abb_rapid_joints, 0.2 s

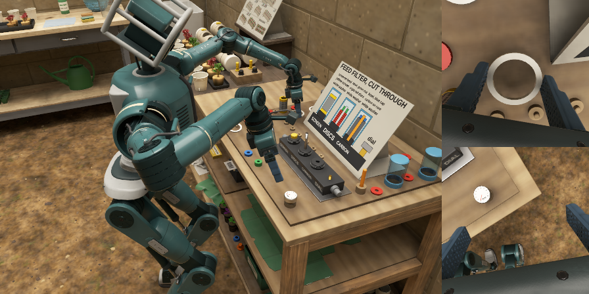R joints 140 66 -120 126 -82 81 56, 405 -266 238, 34 0 -94, 1 -100 0, 110. L joints 104 50 -124 75 -78 61 20, 569 378 51, 17 0 -98, -3 -100 0, 61. Torso joints 336. Base. Camera 306 -1074 834, -5 83 -55, 100 3 -4
T_ROB_R: MoveAbsJ [139.8,65.6,-120.2,126.2,-81.8,80.9,56.3], vmax, fine, tool0;
T_ROB_R: g_MoveTo 110.0;
T_ROB_L: MoveAbsJ [104.1,49.8,-124.3,74.9,-78.1,60.9,19.6], vmax, fine, tool0;
T_ROB_L: g_MoveTo 60.6;
Set_torso [335.9];
Set_base [0.0,0.0,0.0];

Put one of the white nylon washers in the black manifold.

T_ROB_R: MoveAbsJ [139.9,65.6,-120.2,126.2,-81.8,81.0,56.3], vmax, fine, tool0;
T_ROB_L: MoveAbsJ [107.8,48.3,-121.3,82.3,-81.4,66.4,32.5], vmax, fine, tool0;
T_ROB_L: g_MoveTo 54.0;
Set_base [0.0,-0.1,0.0];
